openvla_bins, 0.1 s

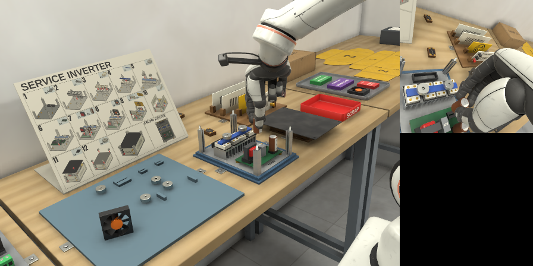R 153 -38 1018, 6 88 46, 0 -47 89, 10, tips 21 49 176, 34 81 178, 8 79 177, -15 61 80, -31 59 72. Base. Camera 512, -7 -90 -42

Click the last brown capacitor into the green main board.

131 135 132 128 128 128 0 128 128 128 128 128 128 128 128 128 128 128 128 128 128 128 128 128 128
